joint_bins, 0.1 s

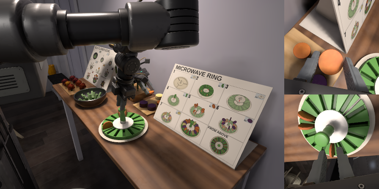R joints 91 20 -105 121 -60 -2 -1, 383 -64 141, -12 26 -96, 15 -95 -28, 20. L joints 81 30 -104 99 -32 -14 -86, 582 51 124, 33 -56 -76, -84 -54 4, 46. Torso joints 807. Base. Camera 206 -695 497, 37 83 -43, 91 -42 -4

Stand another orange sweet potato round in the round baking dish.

128 136 131 117 134 143 108 46 122 136 130 144 142 118 118 102 128 128 128 128
